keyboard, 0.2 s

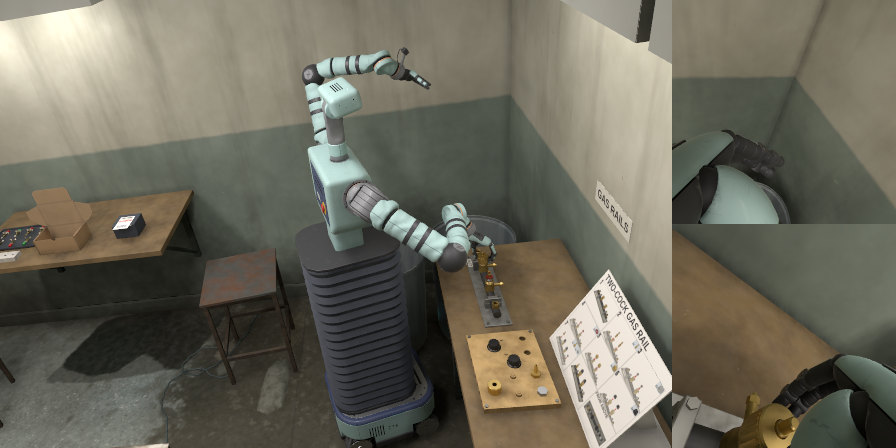R 351 1204 1572, 0 100 0, 90 0 -44, 36, tips 15 14 105, 18 63 105, 4 62 105. L 245 690 2020, 76 53 -37, -20 -36 -91, 81, tips 13 10 103, 18 -89 104, 3 -89 105. Base. Camera 1287, -8 53 85, 99 16 0

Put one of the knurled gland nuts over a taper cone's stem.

R> w1 q19 z8 thumb -1 -6 0 index 0 5 0 middle 0 5 0
